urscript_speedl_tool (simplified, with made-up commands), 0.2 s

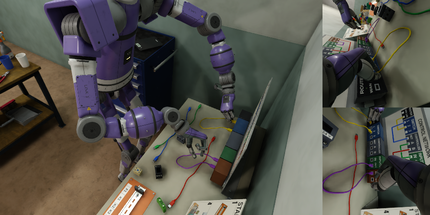R 174 739 469, 16 82 -55, 96 0 28, 7, tips 15 31 124, 15 62 125, 7 44 74, -10 40 66. L 394 797 726, 48 82 -32, 52 3 85, 0, tips 15 -37 124, 16 -56 126, 6 -44 70, -10 -41 62. Base. Camera 1526, 2 70 71, 100 -2 0

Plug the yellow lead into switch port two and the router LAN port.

right: speedl(in_tool([-0.020, -0.034, 0.020, 0.15, 0.00, 0.21]), a=5)
right: rq_move(228)
right: set_thumb([0.000, 0.000, 0.000])
right: set_index([0.000, 0.000, 0.000])
right: set_middle([0.000, 0.000, 0.000])
right: set_ring([0.000, 0.000, 0.000])
left: speedl(in_tool([0.000, 0.000, 0.000, 0.00, 0.00, 0.00]), a=5)
left: rq_move(255)
left: set_thumb([0.003, 0.034, 0.005])
left: set_index([-0.002, -0.035, 0.006])
left: set_middle([0.000, 0.000, 0.007])
left: set_ring([0.000, -0.001, 0.013])
set_base([0.000, 0.000, 0.00])
